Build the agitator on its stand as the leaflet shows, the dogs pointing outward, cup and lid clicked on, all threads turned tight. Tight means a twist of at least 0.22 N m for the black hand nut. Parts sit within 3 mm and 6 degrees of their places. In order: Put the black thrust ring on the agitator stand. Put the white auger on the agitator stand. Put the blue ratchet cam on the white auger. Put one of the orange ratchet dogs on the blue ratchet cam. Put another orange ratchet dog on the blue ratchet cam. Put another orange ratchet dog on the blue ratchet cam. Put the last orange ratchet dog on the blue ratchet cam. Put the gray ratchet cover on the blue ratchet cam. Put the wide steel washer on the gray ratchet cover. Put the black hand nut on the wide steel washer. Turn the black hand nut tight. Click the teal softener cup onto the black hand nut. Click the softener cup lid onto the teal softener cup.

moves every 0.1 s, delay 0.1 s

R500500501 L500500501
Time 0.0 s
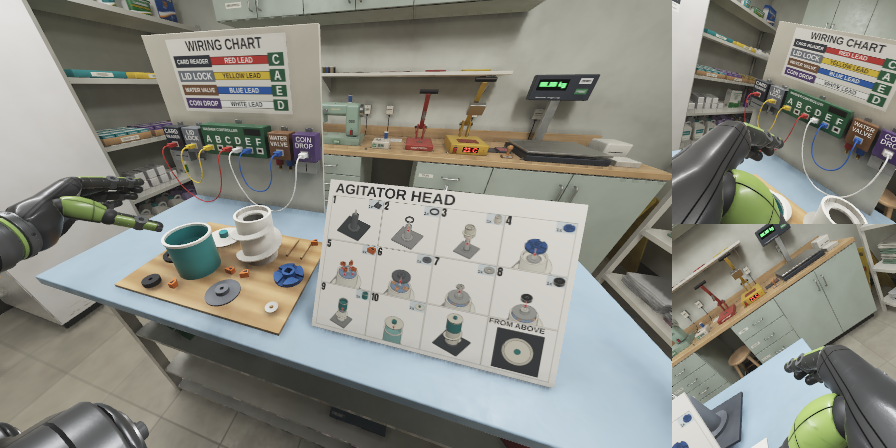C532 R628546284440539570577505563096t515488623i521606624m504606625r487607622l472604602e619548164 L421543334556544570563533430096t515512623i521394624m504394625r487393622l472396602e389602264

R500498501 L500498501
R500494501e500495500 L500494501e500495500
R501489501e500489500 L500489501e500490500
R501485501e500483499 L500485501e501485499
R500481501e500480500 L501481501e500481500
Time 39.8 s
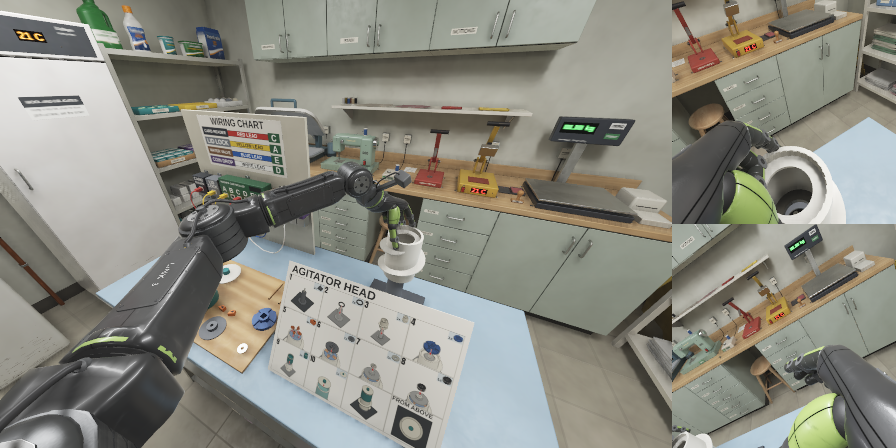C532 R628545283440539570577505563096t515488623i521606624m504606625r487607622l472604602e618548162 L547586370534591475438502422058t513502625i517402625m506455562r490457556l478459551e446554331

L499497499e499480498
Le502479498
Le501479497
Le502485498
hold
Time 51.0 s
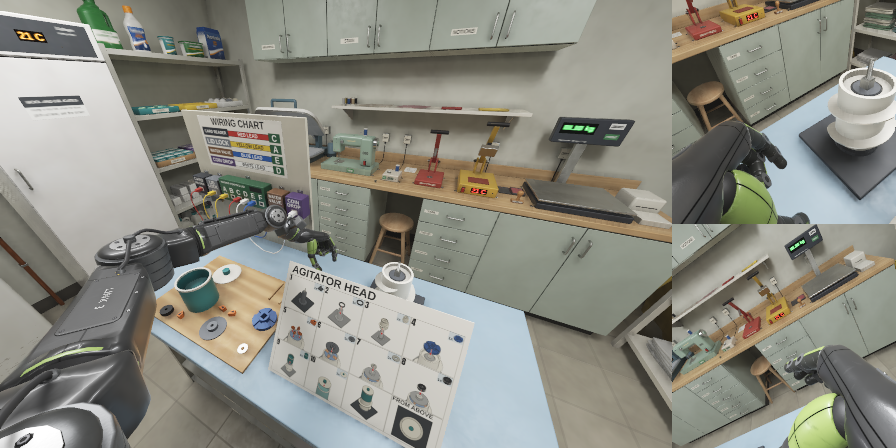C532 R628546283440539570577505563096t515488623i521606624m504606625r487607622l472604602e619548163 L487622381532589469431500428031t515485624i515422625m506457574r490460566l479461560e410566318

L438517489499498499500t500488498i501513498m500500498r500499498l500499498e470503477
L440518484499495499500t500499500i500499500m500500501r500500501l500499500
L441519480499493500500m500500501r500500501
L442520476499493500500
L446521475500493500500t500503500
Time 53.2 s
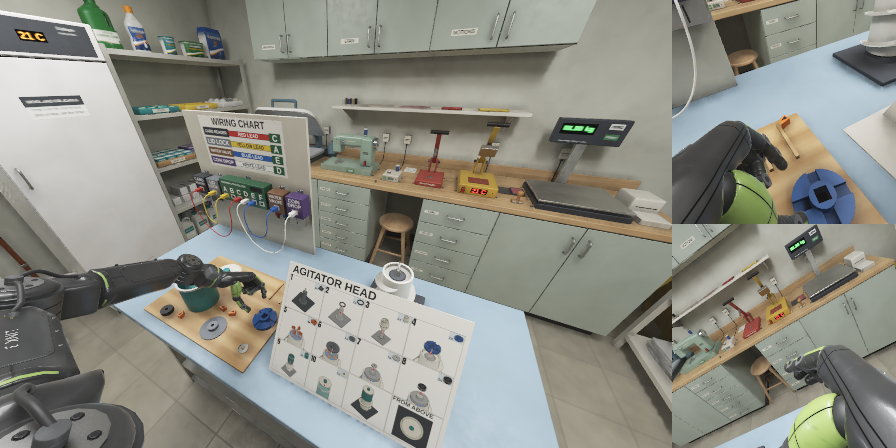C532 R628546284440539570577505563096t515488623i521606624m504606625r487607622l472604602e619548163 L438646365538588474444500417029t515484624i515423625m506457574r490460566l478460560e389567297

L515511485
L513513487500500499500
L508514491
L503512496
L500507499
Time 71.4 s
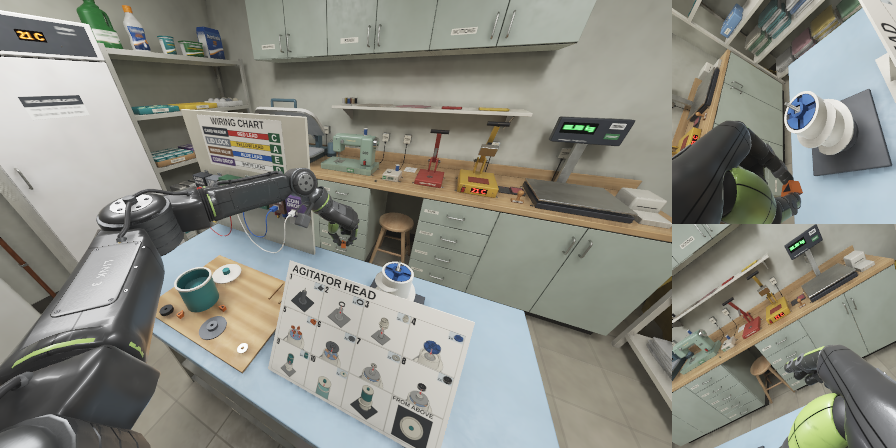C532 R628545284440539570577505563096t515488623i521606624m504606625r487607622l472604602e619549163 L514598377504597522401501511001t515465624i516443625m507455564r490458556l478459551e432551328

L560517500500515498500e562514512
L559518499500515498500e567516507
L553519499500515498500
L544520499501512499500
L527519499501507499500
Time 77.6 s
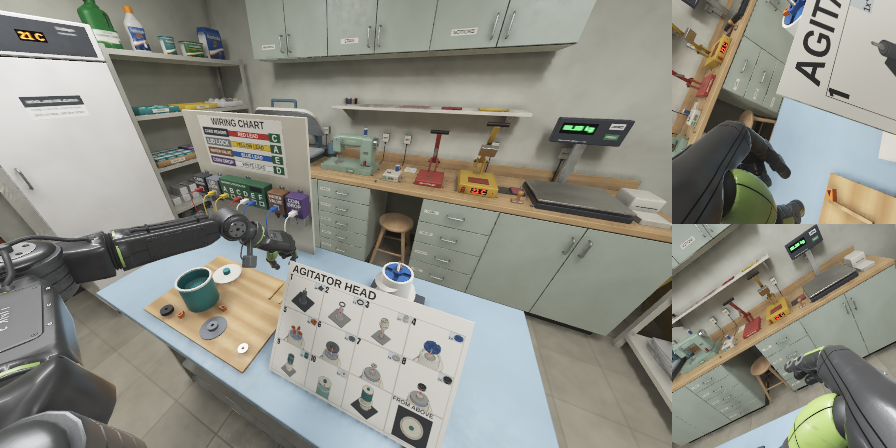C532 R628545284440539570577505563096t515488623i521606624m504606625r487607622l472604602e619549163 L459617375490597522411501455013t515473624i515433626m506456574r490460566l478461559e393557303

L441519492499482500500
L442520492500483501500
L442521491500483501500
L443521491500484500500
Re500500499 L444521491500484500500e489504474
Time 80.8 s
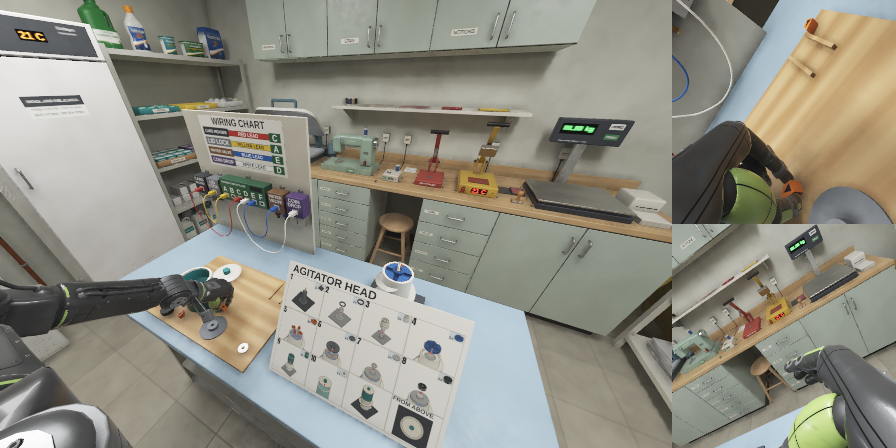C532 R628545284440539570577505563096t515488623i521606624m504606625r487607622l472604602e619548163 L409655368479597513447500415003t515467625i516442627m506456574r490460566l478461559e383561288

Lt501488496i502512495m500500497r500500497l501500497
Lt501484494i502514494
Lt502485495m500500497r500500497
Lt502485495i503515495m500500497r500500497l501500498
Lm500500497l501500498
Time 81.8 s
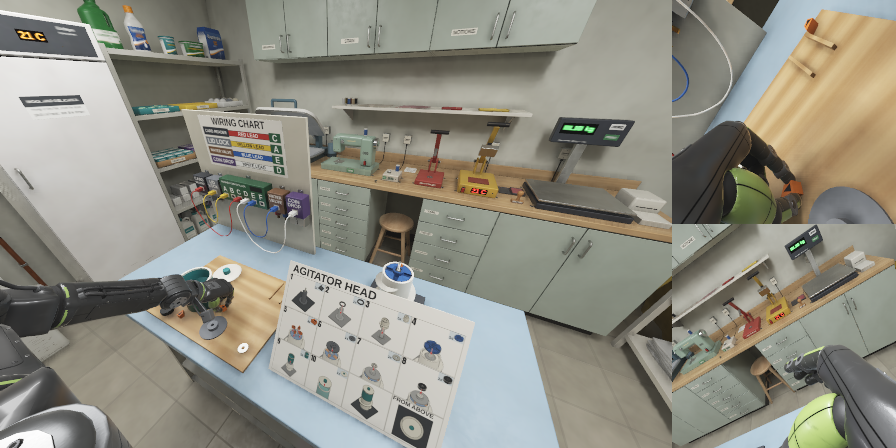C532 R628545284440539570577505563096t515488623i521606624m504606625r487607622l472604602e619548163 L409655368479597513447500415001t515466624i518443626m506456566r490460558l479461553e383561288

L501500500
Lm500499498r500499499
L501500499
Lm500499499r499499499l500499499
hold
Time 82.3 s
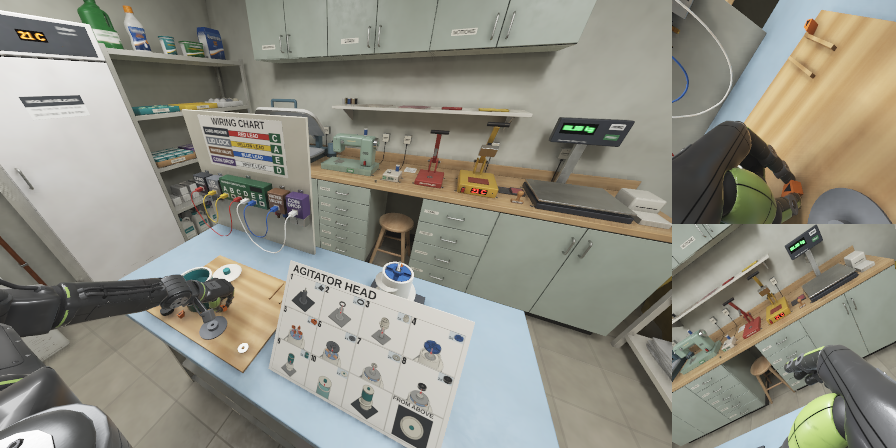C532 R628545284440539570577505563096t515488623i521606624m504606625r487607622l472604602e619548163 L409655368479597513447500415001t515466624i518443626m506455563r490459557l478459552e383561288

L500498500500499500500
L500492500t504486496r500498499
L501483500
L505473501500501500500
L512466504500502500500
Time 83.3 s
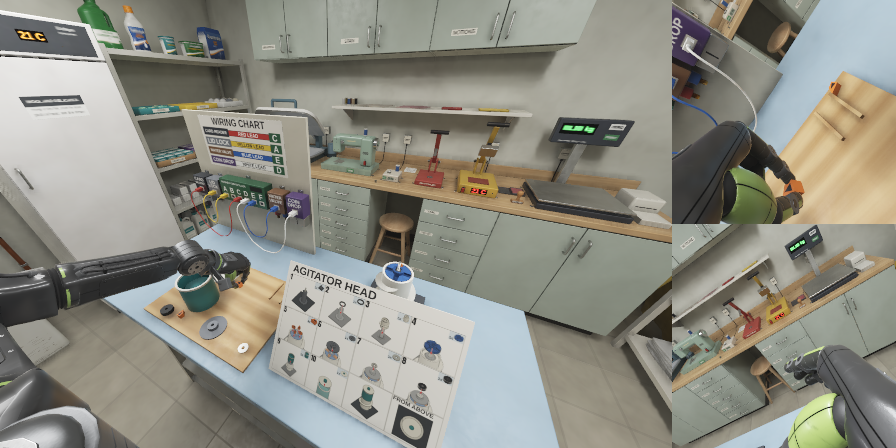C532 R628545284440539570577505563096t515488623i521606624m504606625r487607622l472604602e619548163 L427632375480597514441500419002t517466624i518443626m506455563r490457556l478459551e383559288

L550466516500505500500e517493529
Re499498499 L551468514500504500500e521490530
L553470512500503500500e524489531
L555472509500501500500e527489531
L557474507501498500500e532488532
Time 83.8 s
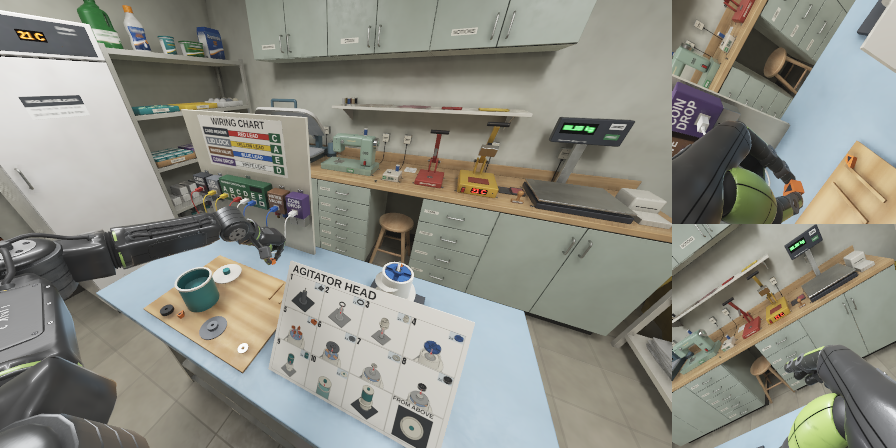C532 R628545284440539570577505563096t515488623i521606624m504606625r487607622l472604602e619548163 L458614383481597515436499424002t517466624i518443626m506455563r490457556l478459551e396554307

L558477505501497500500
L558480502500498500500
L559483499500498499500t503485495i501515494
L560488497501497499500
L560492495501495499500e549491524
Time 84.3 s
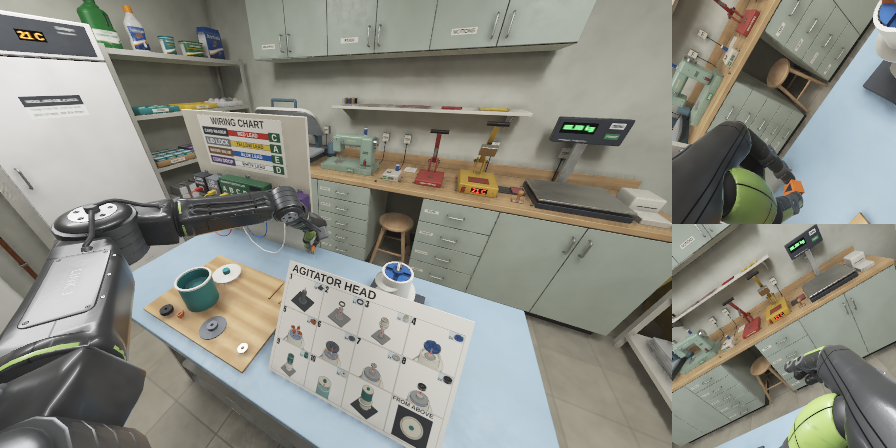C532 R628545284440539570577505563096t515488623i521606624m504606625r487607622l472604602e619548163 L489604385480597515440500420002t517466624i517443626m506455563r490457556l478459551e417549322

L561496492502493499500e552491521
L560500489503492499500e555496518
L559505487503491499500e557500514
L559507486503491498500e559502510
L557508486503491498500
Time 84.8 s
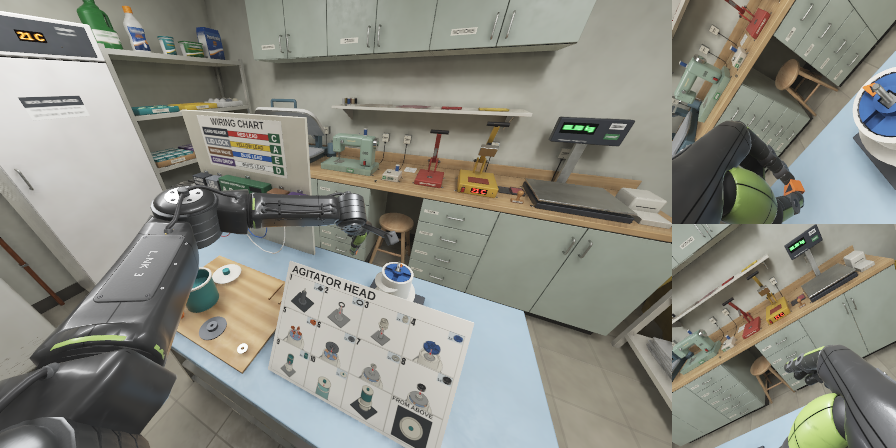C532 R628546284440539570577505563096t515488623i521606624m504606625r487607622l472604602e618548163 L522606380480597516452505412002t518466624i517443626m506455563r490457556l478459551e446547330

L551510486502492498500
L543513488502493499500
L526514493502495499500
L511514496
L502509499
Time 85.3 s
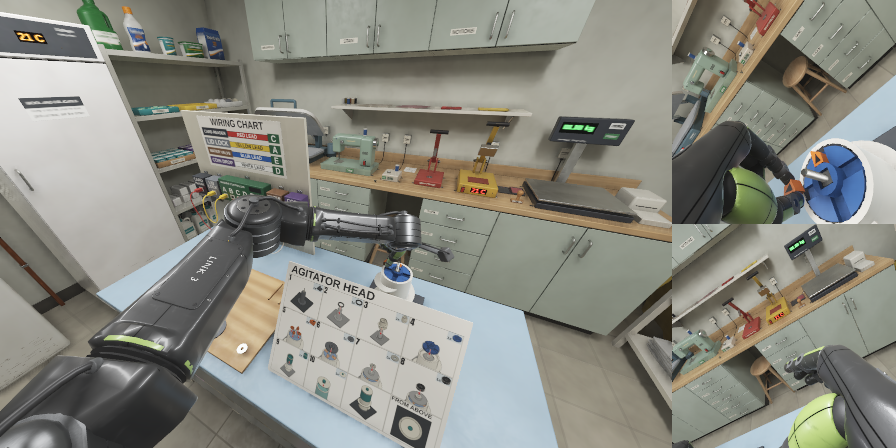C532 R628546284440539570577505563096t515488623i521606624m504606625r487607622l472604602e618548163 L541613375479596517462508408002t518466624i517443626m506455563r490457556l478459551e466553330

Lt501485495
hold
hold
hold
hold
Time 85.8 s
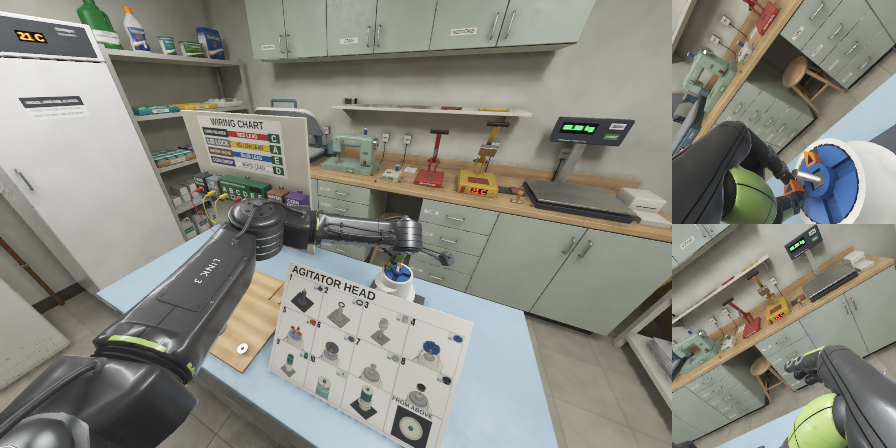C532 R628546283440539570577505563096t515488623i521606624m504606625r487607622l472604602e618548163 L541614375480596517462509408002t518466624i517443626m506455563r490457556l478459551e467553330

L497499499
hold
hold
hold
hold
L499499499499501500500
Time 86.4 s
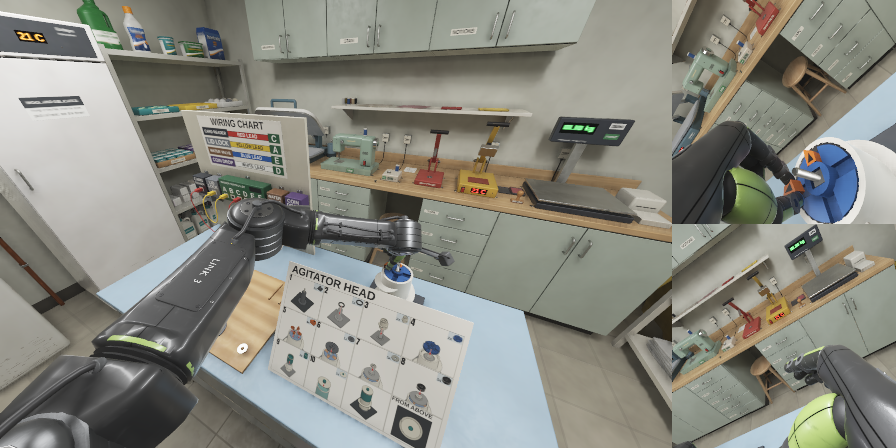C532 R628546284440539570577505563096t515488623i521606624m504606625r487607622l472604602e618548163 L541614375480596517462509408002t518466624i517443626m506455563r490457556l478459551e466553330

L499499499499504501500t500485495
L500499499498507502500e501497500
L501500499497510503500
L501500499497510503500
L500500499498508502500
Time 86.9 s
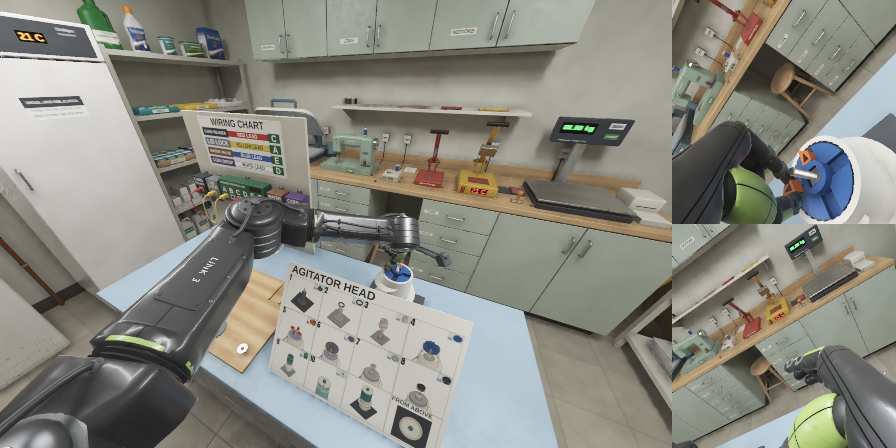C532 R628546284440539570577505563096t515488623i521606624m504606625r487607622l472604602e618548163 L542614375478596516451504413002t517466624i517443626m506455563r490457556l478459551e466552330

L499500499499505501500
L499502499
L499503500
L499502500
L498501499
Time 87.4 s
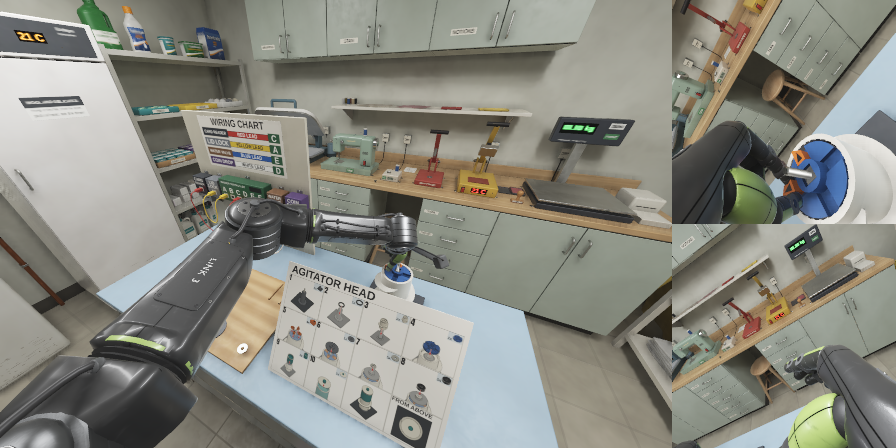C532 R628546284440539570577505563096t515488623i521606624m504606625r487607622l472604602e618548163 L542615375477596516446501416002t517466624i517443626m506455563r490457556l478459551e465553330

hold
L498500500
hold
hold
Lt500493498i500508498
Lt499500500i500501500
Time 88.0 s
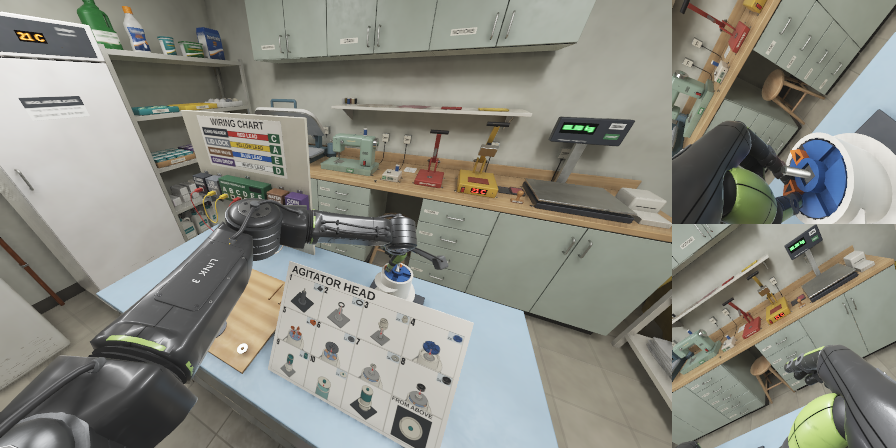C532 R628546284440539570577505563096t515488623i521606624m504606625r487607622l472604602e618548163 L542616375477596516446501416002t517466624i517443626m506455563r490457556l478459551e465553330

Lt500502500i500498500
Lt500504500i500496499
Lt500507500i499491499m500500502r500501502l500501501
Lm500502506r500504504l501503503
Lt499502500i499496500m500501504r500501505l501502505
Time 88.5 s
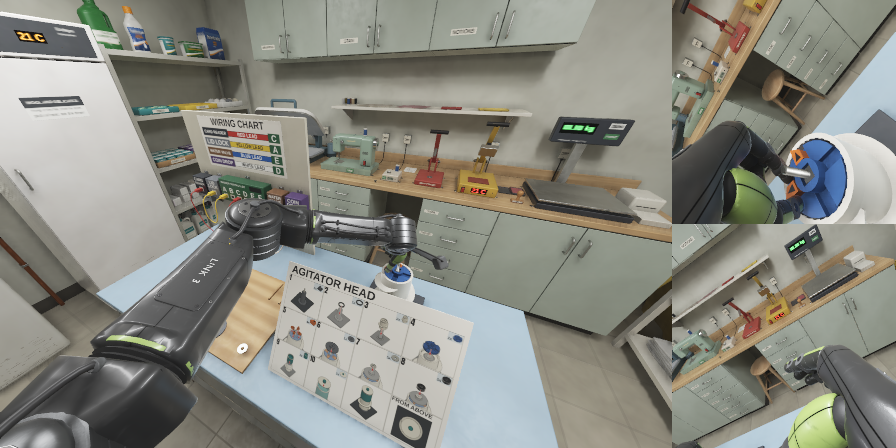C532 R628546284440539570577505563096t515488623i521606624m504606625r487607622l472604602e618548163 L542616375477596516446502416009t516471625i516438626m506455563r490457556l478459551e465553330

Lt499499500m500502505r500501503
Lm500502504r500499504
Lr500500504l500499503
Li500501500m500500502
Lm500499502r500500502l500500502
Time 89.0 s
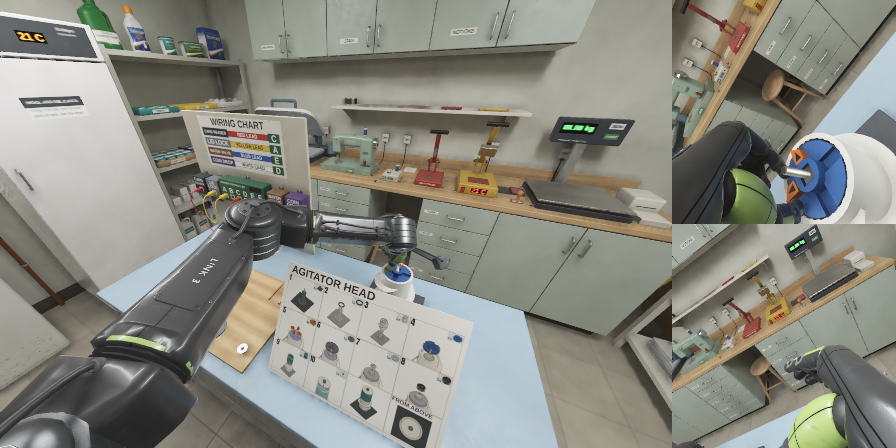C532 R628546284440539570577505563096t515488623i521606624m504606625r487607622l472604602e618548163 L542616375477596516446502416011t515472625i515434626m506458571r490459563l478461557e465553330

hold
L497493499m500499502r500501501l501500501
L495484500l501500501
L484480502500497499500r500501501
L465483505499491498500e474487501
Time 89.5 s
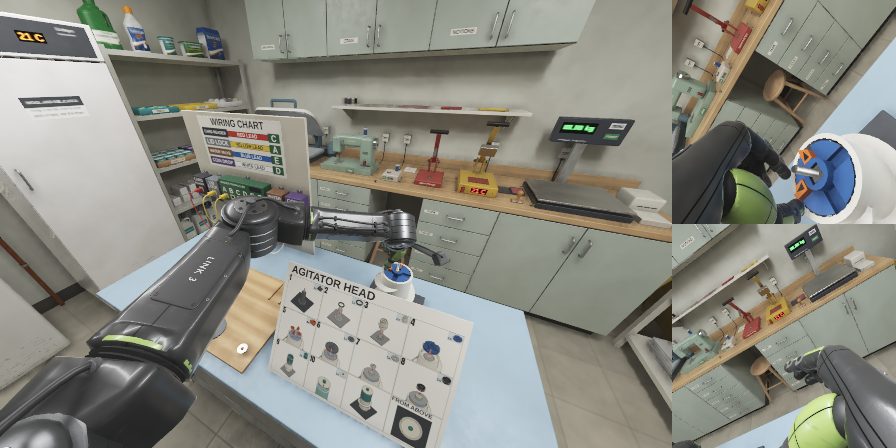C532 R628546284440539570577505563096t515488623i521606624m504606625r487607622l472604602e618548163 L541612375477596516447502415012t515472625i515434626m507457573r490460566l479461559e464552330

L448489508498486497500t500501500i500499500
L439495510498484497500
L436499510498483496500
L435501510498483496500e453500494
L435501509498484497500e455499491
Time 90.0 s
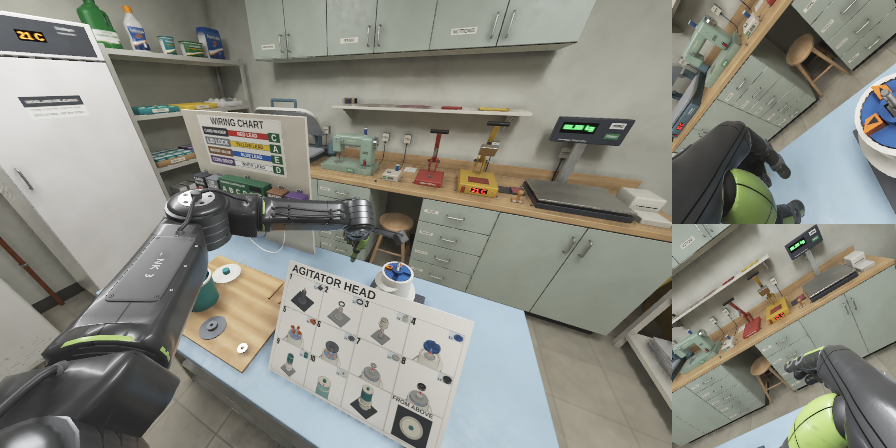C532 R628545284440539570577505563096t515488623i521606624m504606625r487607622l472604602e619548163 L512608379481598508471502404013t515473625i515434626m507457574r490460566l479461559e444549330

L435500507498484497500e455501488
L434502505499483497500e455504485
L433501504499482496500e458503483
L434502501499482496500
L434502499500482496500
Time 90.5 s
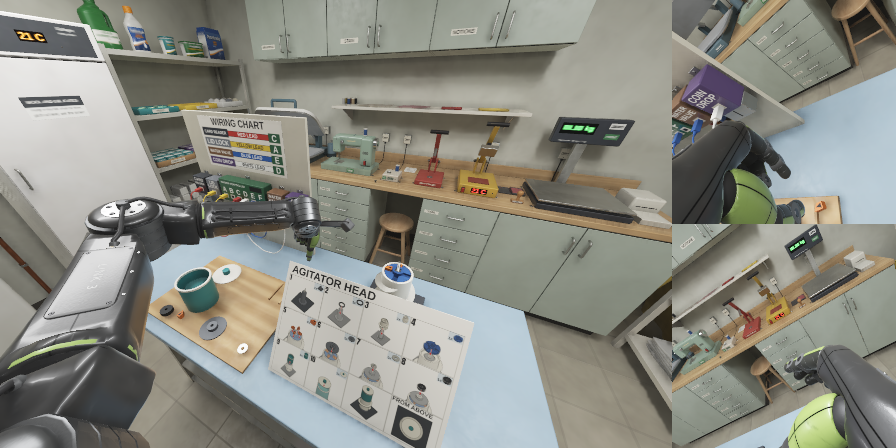C532 R628546284440539570577505563096t515488623i521606624m504606625r487607622l472604602e619548163 L474610382487599499506500400013t515473625i515433626m507457574r490460566l479461559e415551321

L434503497501481496500
L435503495501481496500
L435504492501481496500
L435504490501481496500
L435504488502481496500
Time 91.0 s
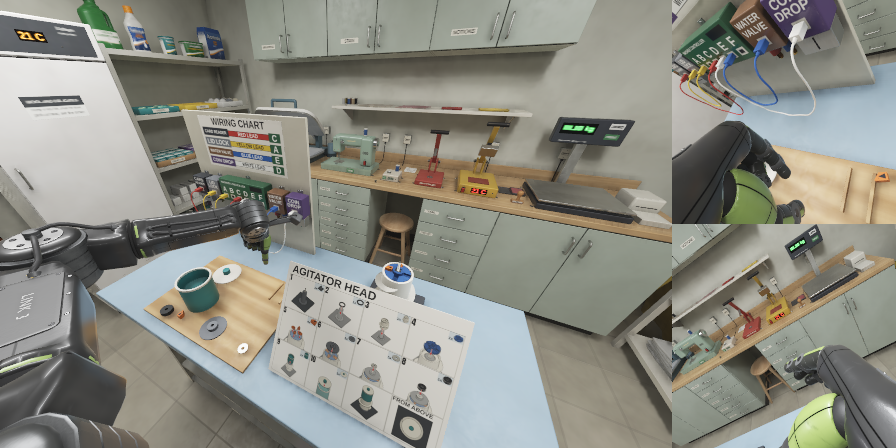C532 R628546284440539570577505563096t515488623i521606624m504606625r487607622l472604602e619548163 L440612379496600498540500408013t515473625i515433626m507457574r490460566l479461559e395555305

L436504486502481496500
L436505483502481497500
L437505481503481497500
L439504480503481497500
L439505477503481497500e484507463
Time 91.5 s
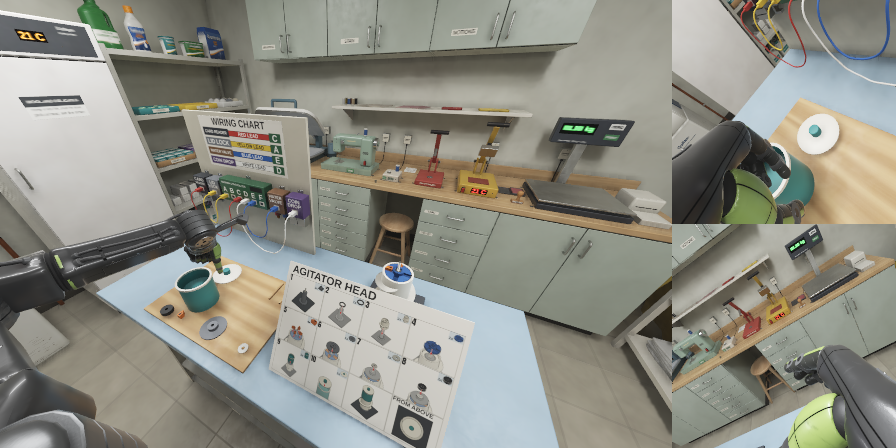C532 R628545284440539570577505563096t515488623i521606624m504606625r487607622l472604602e619548163 L410615371502600503567501426013t515473625i515433626m507457574r490460566l479461559e384558290

L442509476503481498500e487508464
L445514477504480497500e490509468
L453519481504482497500
L465524485502486498500
L476525490501492500500
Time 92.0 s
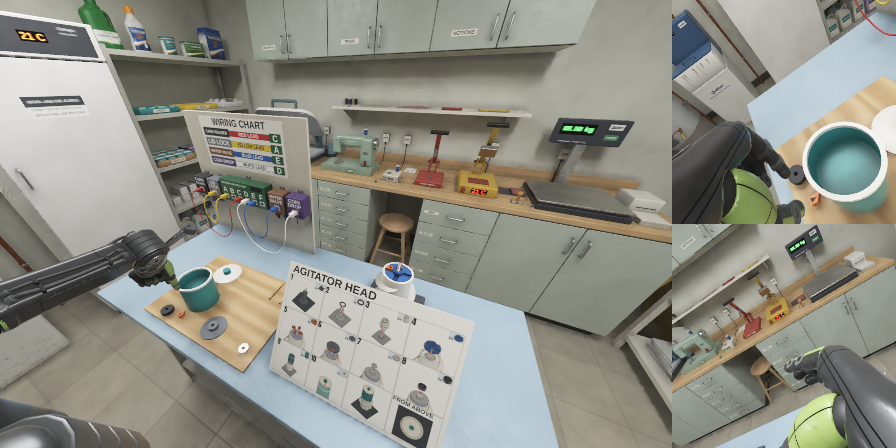C532 R628545284440539570577505563096t515488623i521606624m504606625r487607622l472604602e619548163 L382623360506599510588500452013t515473625i515433626m507457574r490460566l479461559e377562273

L484526494
L490528496500499500500
L494529497
L497527499
L499523499
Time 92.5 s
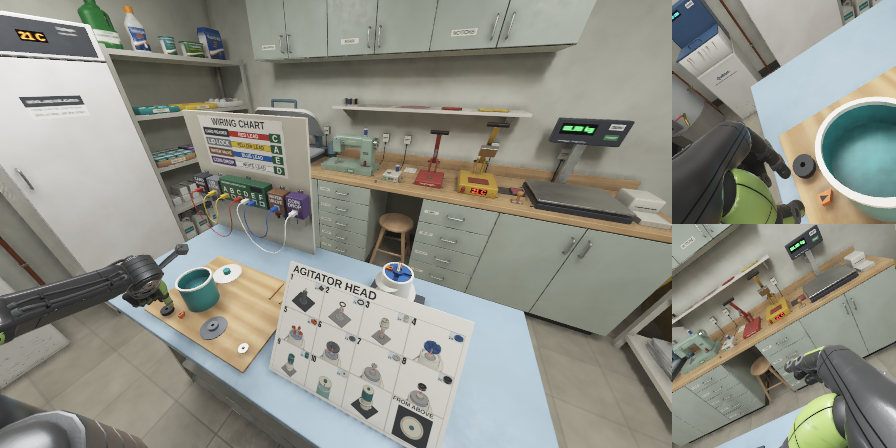C532 R628545284440539570577505563096t515488623i521606624m504606625r487607622l472604602e619548163 L375639358506599511590500457013t515473625i515433626m507457574r490460566l479461559e377561273

L500515500
L500506500
hold
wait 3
L502499500
hold
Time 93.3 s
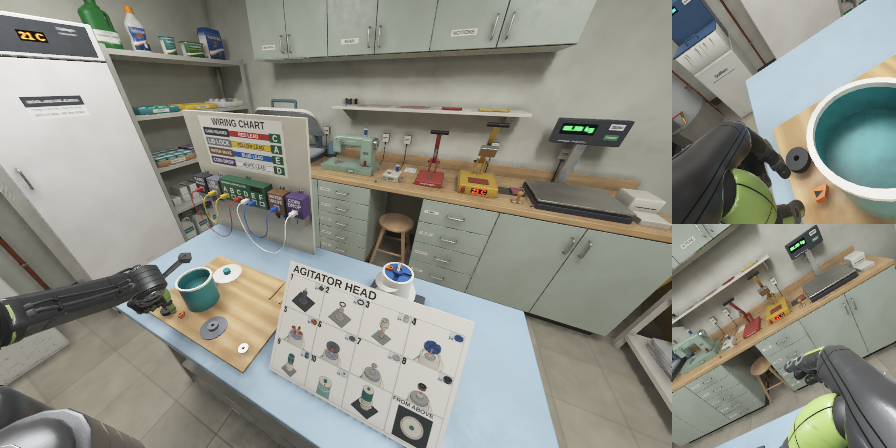C532 R628545284440539570577505563096t515488623i521606624m504606625r487607622l472604602e619548163 L375643358505599511590500457013t515473625i515433626m507457574r490460566l479461559e378561275

hold
L501499500
hold
L501500501
L502508504
L503516507
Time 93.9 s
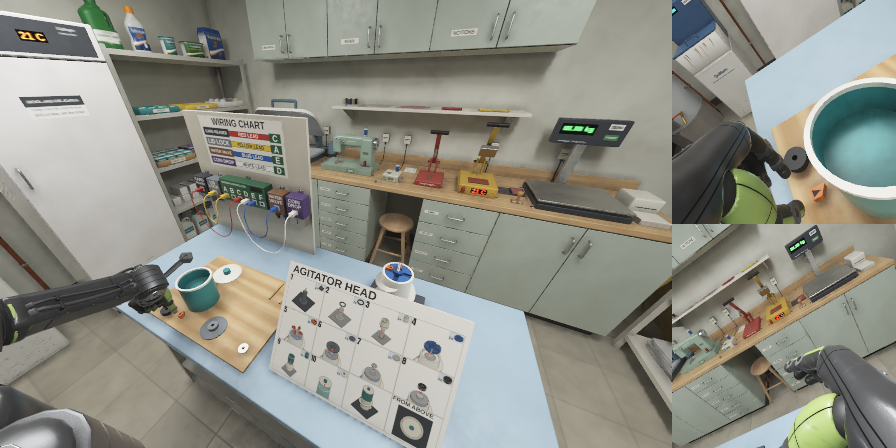C532 R628545284440539570577505563096t515488623i521606624m504606625r487607622l472604602e619548163 L376645358505599511590500457013t515473625i515433626m507457574r490460566l479461559e379561277

L504520508500501500500
L504521507
L503518504
L502513501
L501507499
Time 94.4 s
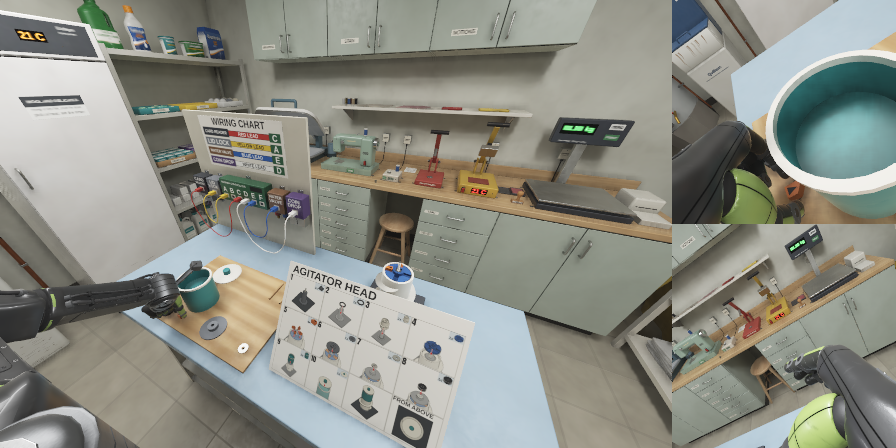C532 R628545284440539570577505563096t515488623i521606624m504606625r487607622l472604602e619548163 L377654361506599510590500456013t515473625i515433626m507457574r490460566l479461559e382561285

L500502499
hold
hold
Lt500494500i500506500
hold
Lt500494500i500506500
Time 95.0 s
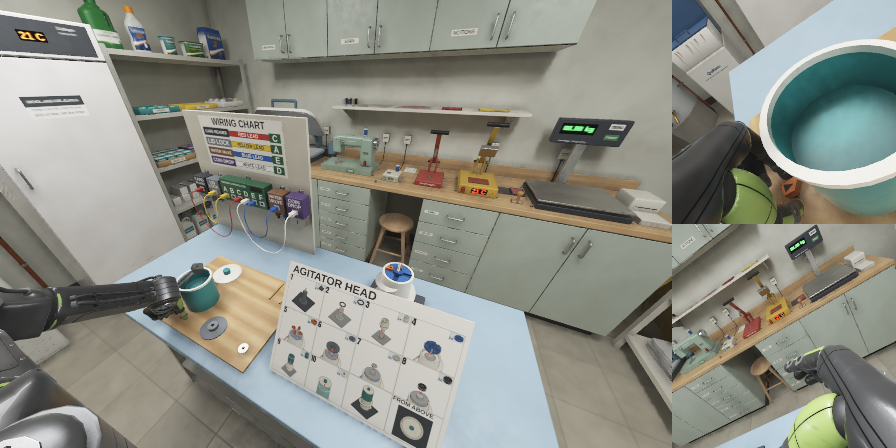C532 R628545284440539570577505563096t515488623i521606624m504606625r487607622l472604602e619548163 L377656361506599511590500456007t515469625i515438626m507457574r490460566l479461559e382561286

Lt500494500i501506500
Lt500495500i501506500
Lt500498499i500503499
Lt500493497i501507497r500500499l500500499
Lt501488495i502512495m500500497r500500497l500500497
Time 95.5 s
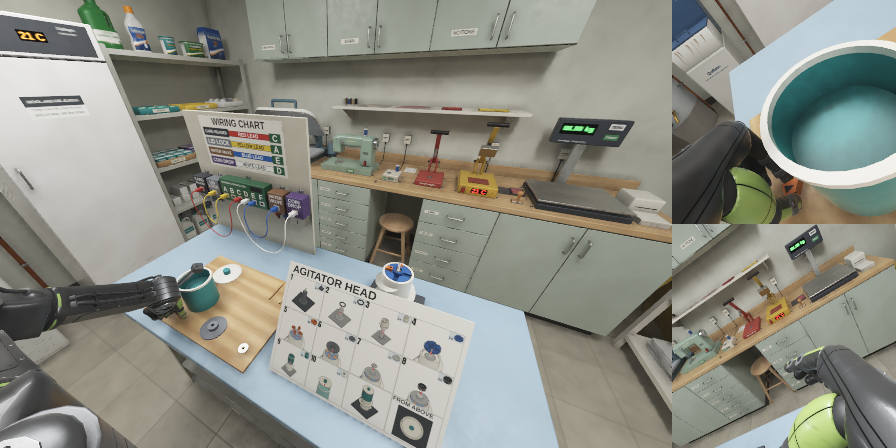C532 R628545284440539570577505563096t515488623i521606624m504606625r487607622l472604602e619548163 L377656361506599511590500456002t515466625i516442626m507457574r490460566l479461559e382561286

Lt501484495i502515495
Li502514495m500500497r500500497l501500497
Lm500500497r500500497
Lt502486495m500500497r500500497l501499498
Lm500500497r500500497l500500498
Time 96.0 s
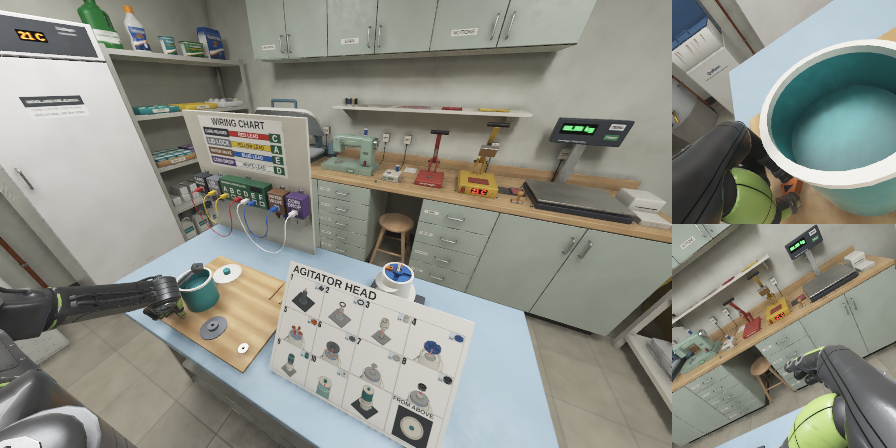C532 R628545284440539570577505563096t515488623i521606624m504606625r487607622l472604602e619548163 L377656361506599511590500456000t515465624i516442626m507457569r490460561l479461555e382561286

hold
Lm500500497r500499497l500500498
L501496499
L502489498
L506483494m500499498r499499499l500499499
L514480486500502501500
